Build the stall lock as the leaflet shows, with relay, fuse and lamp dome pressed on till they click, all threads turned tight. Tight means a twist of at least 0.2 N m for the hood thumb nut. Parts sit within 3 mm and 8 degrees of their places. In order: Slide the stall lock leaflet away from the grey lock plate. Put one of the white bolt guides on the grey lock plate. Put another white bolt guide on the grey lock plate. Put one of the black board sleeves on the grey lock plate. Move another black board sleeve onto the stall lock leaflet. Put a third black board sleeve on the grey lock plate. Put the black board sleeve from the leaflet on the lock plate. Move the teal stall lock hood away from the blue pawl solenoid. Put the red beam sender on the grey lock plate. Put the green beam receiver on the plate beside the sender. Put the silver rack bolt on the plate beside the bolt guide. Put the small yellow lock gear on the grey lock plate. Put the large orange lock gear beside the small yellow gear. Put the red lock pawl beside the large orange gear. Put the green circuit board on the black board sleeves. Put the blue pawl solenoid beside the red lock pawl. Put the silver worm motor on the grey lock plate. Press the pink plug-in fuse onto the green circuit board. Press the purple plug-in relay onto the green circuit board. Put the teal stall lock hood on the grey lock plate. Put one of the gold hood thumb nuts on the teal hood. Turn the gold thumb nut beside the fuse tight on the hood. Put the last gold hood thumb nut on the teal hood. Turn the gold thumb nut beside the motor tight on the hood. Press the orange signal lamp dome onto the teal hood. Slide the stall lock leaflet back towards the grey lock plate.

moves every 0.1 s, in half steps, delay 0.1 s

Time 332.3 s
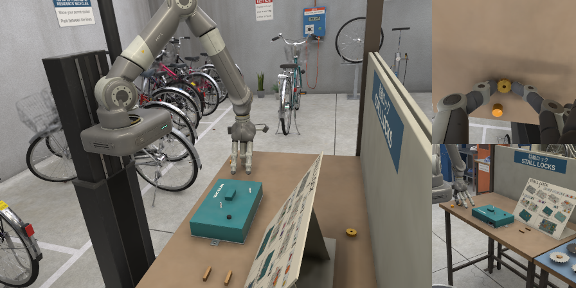C521 R519638551500600500476500403023t500476676i530625657m500523678r470621660e471482553

Rt500502499i500495504m500496499r500501499
Ri500493506r500499501
Rt500504499i500493506m500494499r500498502
Ri500493505r500498501
Ri500493505r500498501
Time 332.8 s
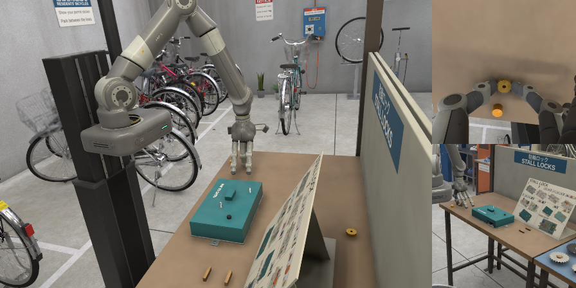C521 R519638551500600500476500403022t500476676i530619662m500522678r470619662e471482553

R500496500i500494504r500499501
R500492500i500496503r500495504
hold
Rm500495498r500499501
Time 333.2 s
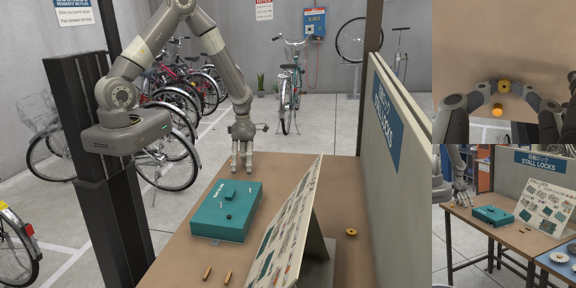C521 R519638551500600500476500403022t500477676i530612667m500522679r470617664e471482553

Rr500501499
hold
Rr500501499
R500502500r500499501
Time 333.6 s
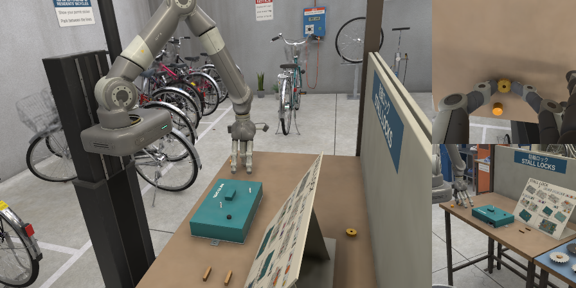C521 R519637551500600500476500403022t500477676i530611668m500522678r470614666e471482554

R500506500
R499506498
R499504498r500502498
hold
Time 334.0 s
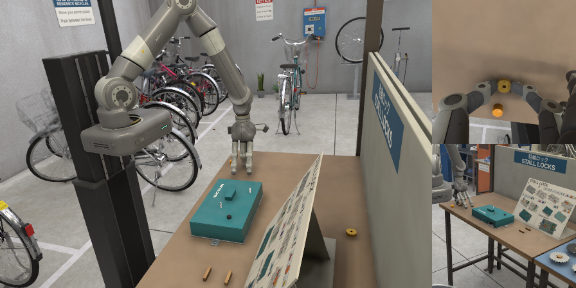C521 R519638551500600500476500403022t500477676i530611668m500522678r470614666e471482554

hold
Rr500498501
R500500500r500496503
R500496500r500495503
